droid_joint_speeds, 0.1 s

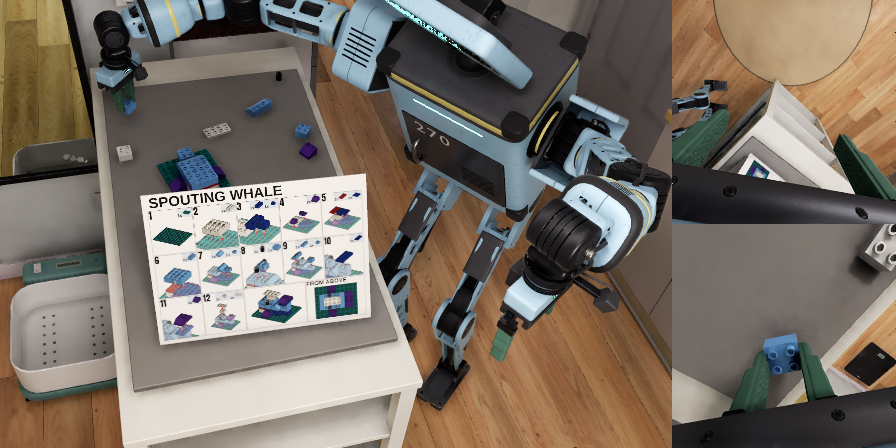R joints -40 104 49 51 105 -81 -131, 416 -739 67, -2 0 -100, 98 22 -2, 30. L joints 151 34 -106 44 107 -114 -86, 583 395 380, 0 0 -100, 100 -10 0, 110. Torso joints 413. Base. Camera 1285 542 1296, -55 -39 -74, -63 77 6

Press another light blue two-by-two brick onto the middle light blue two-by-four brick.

[0.63, -0.24, 0.02, 0.88, -0.44, -0.39, 1.09, 1.00, 0.00, 0.00, 0.00, 0.00, 0.00, 0.00, 0.00, 0.00, 0.000, 0.000, 0.000, 0.00]
